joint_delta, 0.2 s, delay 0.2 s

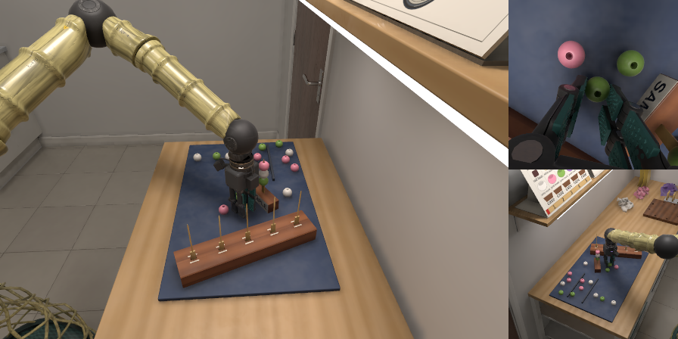R joints 113 3 -69 112 74 -62 10, 463 -705 44, 0 -1 -100, 89 -45 0, 27. Torso joints 610. Base. Camera -141 -918 647, 77 23 -59, 29 -96 0

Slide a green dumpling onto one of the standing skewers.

R540479438529449460525492 B500500500
